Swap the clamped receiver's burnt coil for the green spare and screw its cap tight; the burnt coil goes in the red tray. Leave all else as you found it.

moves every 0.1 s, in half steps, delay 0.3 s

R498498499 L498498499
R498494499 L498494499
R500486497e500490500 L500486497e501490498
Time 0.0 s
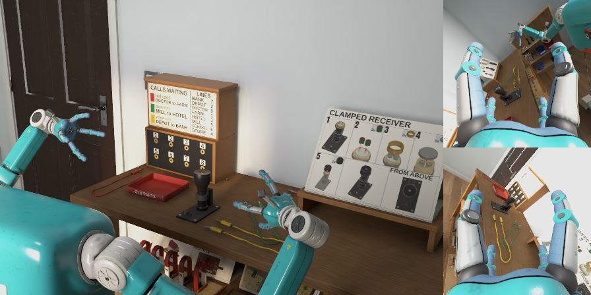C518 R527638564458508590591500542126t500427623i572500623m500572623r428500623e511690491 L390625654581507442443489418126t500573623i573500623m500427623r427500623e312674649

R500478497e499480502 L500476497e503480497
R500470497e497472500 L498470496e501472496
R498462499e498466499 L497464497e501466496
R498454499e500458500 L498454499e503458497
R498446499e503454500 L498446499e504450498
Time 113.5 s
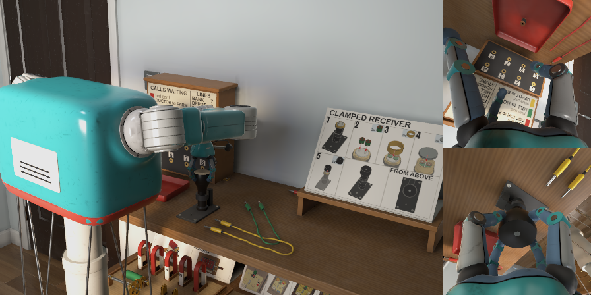C518 R485664670500600499421500438053t500467622i533500622m500534623r467500623e513597605 L427647709544575550433564462060t500537623i595500610m500463623r405500610e335596702

R498496497498566501500
R498496497498564501500
R498496497500564500500t500521492m499469486r531500486
R498496497500566500500
R498496497500566500500
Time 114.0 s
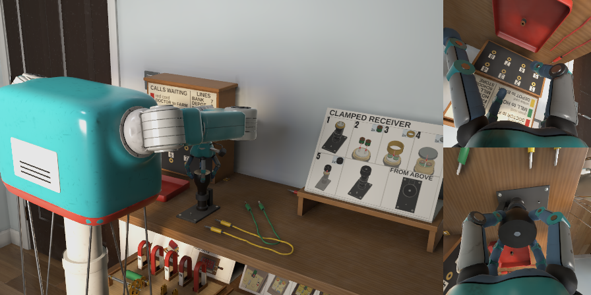C518 R485664670500600500400500497053t500467622i533500622m500534623r467500623e513598605 L427647709543575550433564462060t500537623i595500610m500463623r405500610e335596702

R498496497500564500500
R499496498498552501500
R499496498500488500500
hold
hold
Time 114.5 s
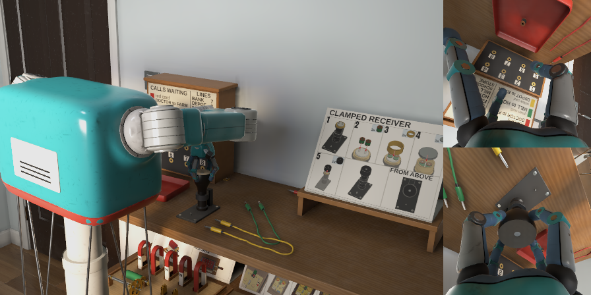C518 R485664670501600500414501552053t500467622i533500622m500534623r466500623e513599604 L427647709543575550433564462060t500537623i595500610m500463623r405500610e335596702

hold
hold
Rt500515495i479500493m499477492r523500492
Rt500504499i493500499m500493499r507500499
Rt500499500i501500500m500501500r499500500
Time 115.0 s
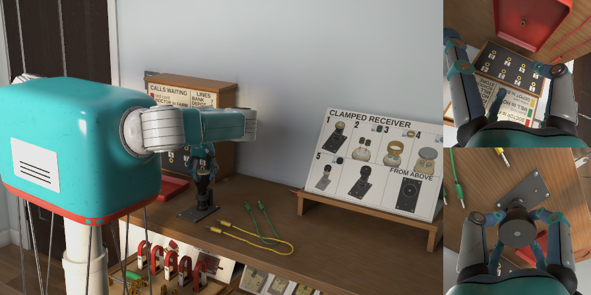C518 R485664670501600500411501545053t500467622i533500622m500534623r467500623e513599605 L427646709544575550433564462060t500537623i595500610m500463623r405500610e335596702

Rt500498500i502500500m500502500r498500500
Rt500497500i503500500m500503500r497500500
Rt500496500i504500500m500504500r496500500
Rt500487500i513500500m500512500r487500500
Rt500486500i514500500m500514500r486500500
hold
Rt500494500i506500500
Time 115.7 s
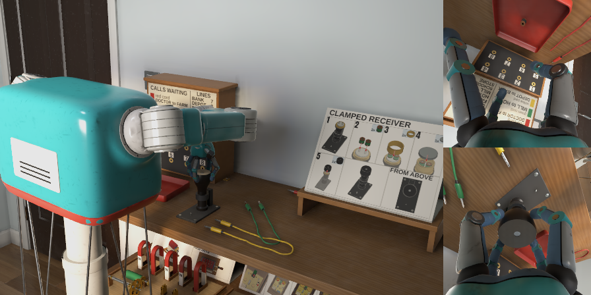C518 R485664670501600500410501543061t500463623i537500623m500538623r463500623e513599605 L427646709544575550433564462060t500537623i595500610m500463623r405500610e335596702

Rr497500500
hold
Ri501500500
hold
R499492498t500496500i505500500m500505500r496500500
R499474498t500495500i506500500m500506500r495500500
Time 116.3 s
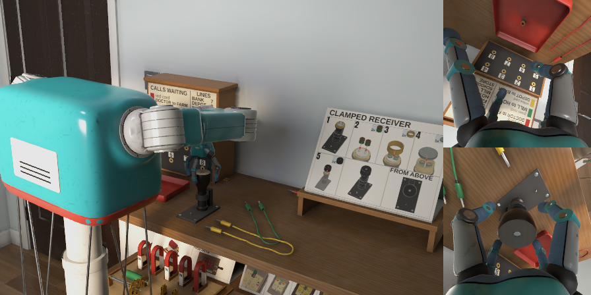C518 R485664670501600500410501543089t500448623i551500623m500551623r449500623e513599605 L427646709544575550433564462060t500537623i595500610m500463623r405500610e335596702

R501452494502500499500m500505500
R512438483509500496500
R527434470518500491500
R542446456526500488500
R549456449531500485500
R552460446531500485500
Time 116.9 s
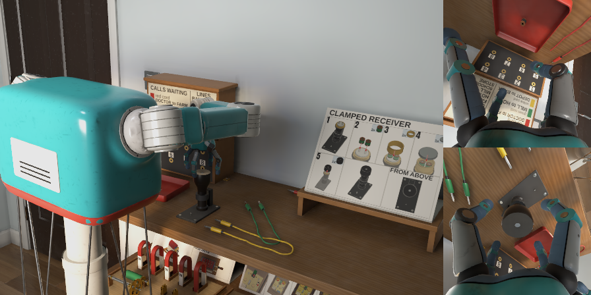C518 R486656669502600503410501543099t500444623i556500623m500556623r444500623e517594602 L427647709544575550433564462060t500537623i595500610m500463623r405500610e335596702

R552460446532500486500
R551460445534500485500
R551462445532500483500
R551462447531500485500
R547462450529500486500
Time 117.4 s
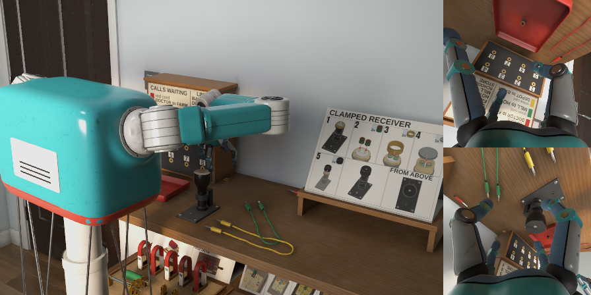C518 R500643657515594531410500543100t500443623i557500623m500557623r444500623e534586582 L427646709544575550433564462060t500537623i595500610m500463623r405500610e335596702

R536470461524498489500e517516422 Le500500500
R523482473515500494500e509526448
R510492487508500497500e504514475
Re499504496
hold
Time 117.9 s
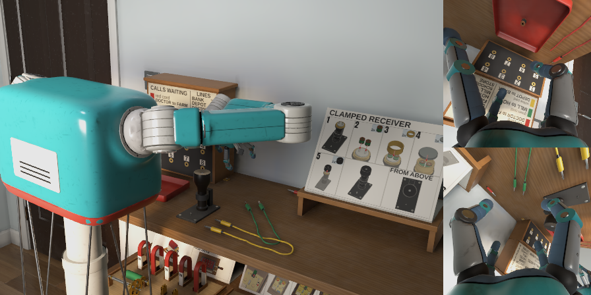C518 R513633644526579556410499543100t500443623i557500623m500557623r444500623e543585557 L427646709544574551433564462060t500537623i595500610m500463623r405500610e335596702

hold
hold
hold
hold
hold
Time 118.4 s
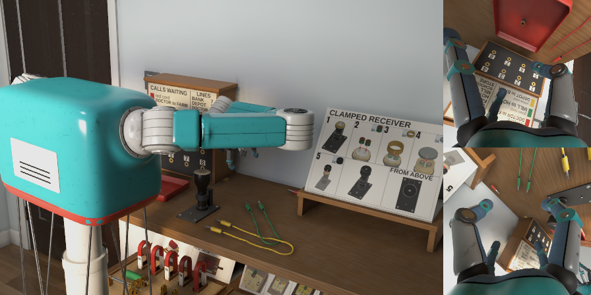C518 R515633642527576559410499543100t500443623i557500623m500557623r444500623e544587554 L427646709544575551433564462060t500537623i595500610m500463623r405500610e335596702

R499496498
hold
hold
hold
hold
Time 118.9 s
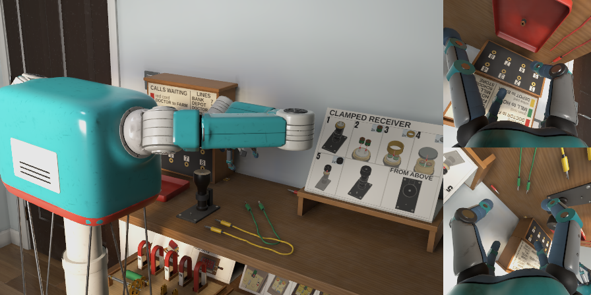C518 R515633642527576559410499543100t500443623i557500623m500557623r444500623e544587554 L427646709544575550433564462060t500537623i595500610m500463623r405500610e335596702

hold
hold
